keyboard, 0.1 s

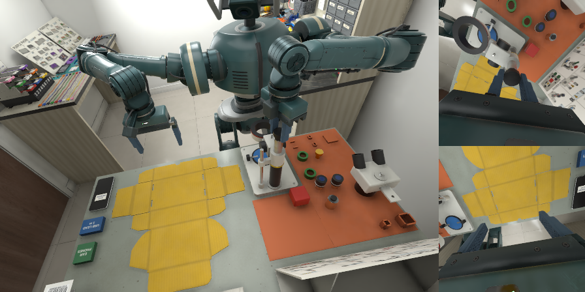R -240 421 423, 0 100 0, -99 0 -15, 110. L 107 398 401, 0 100 0, 47 0 -88, 32. Base. Camera 667, -10 73 68, 99 14 0

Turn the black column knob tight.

L> x9
